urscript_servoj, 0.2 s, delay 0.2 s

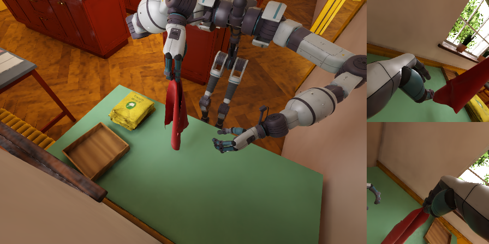R joints 112 29 -57 99 58 -91 45, 784 -19 537, 18 4 -98, 95 25 18, 0, tips 20 50 153, 31 61 155, 5 59 154. L joints 117 64 -110 101 140 -15 15, 774 208 265, 0 -85 -52, -100 0 0, 34, tips 22 -31 153, 30 -85 155, 6 -85 155. Torso joints 488. Base. Camera 1227 246 974, -51 -26 -82, -48 88 2
servoj([1.9575, 0.5124, -1.0002, 1.7294, 1.0086, -1.5896, 0.7829]) # right
rq_move(255) # right
set_thumb([0.020, 0.050, 0.153]) # right
set_index([0.031, 0.061, 0.155]) # right
set_middle([0.005, 0.059, 0.154]) # right
servoj([2.0384, 1.1250, -1.9163, 1.7577, 2.4417, -0.2602, 0.2585]) # left
rq_move(183) # left
set_thumb([0.022, -0.031, 0.153]) # left
set_index([0.030, -0.085, 0.155]) # left
set_middle([0.006, -0.085, 0.155]) # left
set_torso([0.488])
set_base([0.000, 0.000, 0.0000])

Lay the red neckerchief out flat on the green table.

servoj([1.9301, 0.5352, -0.9474, 1.7119, 1.1288, -1.5032, 0.5845]) # right
set_thumb([0.024, 0.070, 0.146]) # right
set_index([0.029, 0.048, 0.149]) # right
set_middle([0.006, 0.054, 0.151]) # right
servoj([1.7514, 1.1476, -1.6253, 1.7509, 2.5781, -0.2757, 0.1061]) # left
set_middle([0.006, -0.086, 0.154]) # left
